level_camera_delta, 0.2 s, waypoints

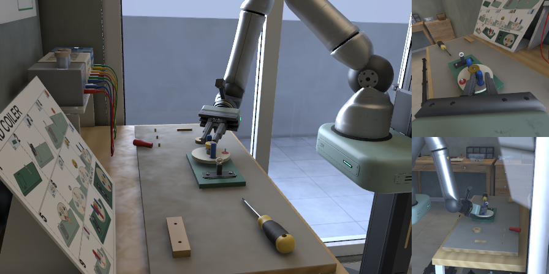R 23 354 1011, -30 37 -88, -95 0 33, 21. Base. Camera 429, 1 32 95, 100 -3 0

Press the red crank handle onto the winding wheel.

R501488503501500500503 B500500500
